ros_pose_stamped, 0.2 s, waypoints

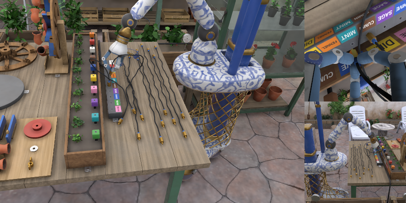R 588 120 87, 36 26 -90, 70 56 44, 9, tips 0 -12 132, 11 6 132, -11 6 132. Base. Camera 677 1229 805, -21 -75 -63, -97 20 9
pose: {position: {x: 0.5882, y: 0.1203, z: 0.0868}, orientation: {x: 0.426, y: 0.876, z: 0.200, w: 0.110}}
gripper: {position: 0.0087}
thumb: {thumb_x: 0.0000, thumb_y: -0.0116, thumb_z: 0.1321}
index: {index_x: 0.0111, index_y: 0.0062, index_z: 0.1323}
middle: {middle_x: -0.0111, middle_y: 0.0061, middle_z: 0.1320}
base: {forward: 0.0000, left: 0.0000, turn_left: 0.000}

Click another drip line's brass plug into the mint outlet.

pose: {position: {x: 0.6008, y: 0.1262, z: 0.0766}, orientation: {x: 0.438, y: 0.867, z: 0.210, w: 0.108}}
gripper: {position: 0.0000}
thumb: {thumb_x: 0.0000, thumb_y: -0.0070, thumb_z: 0.1294}
index: {index_x: 0.0033, index_y: 0.0022, index_z: 0.1274}
middle: {middle_x: -0.0032, middle_y: 0.0021, middle_z: 0.1268}
base: {forward: 0.0002, left: -0.0001, turn_left: 0.000}
